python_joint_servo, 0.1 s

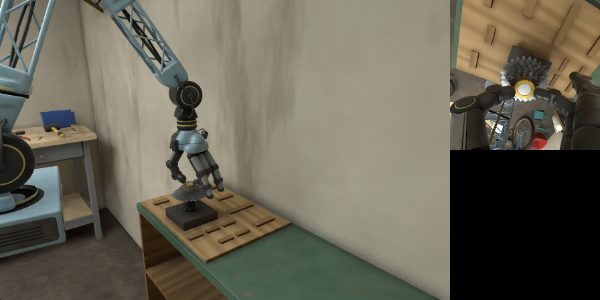R joints -15 16 -13 130 7 34 58, 533 29 135, 0 0 -100, 48 -88 0, 32, tips 0 -30 159, 30 95 176, 0 26 160, -30 99 175. Torso joints 542. Camera 205 -837 505, 45 85 -28, 88 -47 -2
arm.servo_j([-0.261, 0.288, -0.226, 2.266, 0.118, 0.598, 1.017])
arm.gripper.move(0.032)
arm.move_thumb(0.000, -0.030, 0.159)
arm.move_index(0.030, 0.095, 0.176)
arm.move_middle(0.000, 0.026, 0.160)
arm.move_ring(-0.030, 0.099, 0.175)
torso.move(0.542)

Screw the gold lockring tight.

arm.servo_j([-0.324, 0.288, -0.291, 2.272, 0.142, 0.589, 1.276])
arm.gripper.move(0.017)
arm.move_thumb(0.000, -0.016, 0.152)
arm.move_index(0.030, 0.096, 0.176)
arm.move_middle(0.000, 0.005, 0.150)
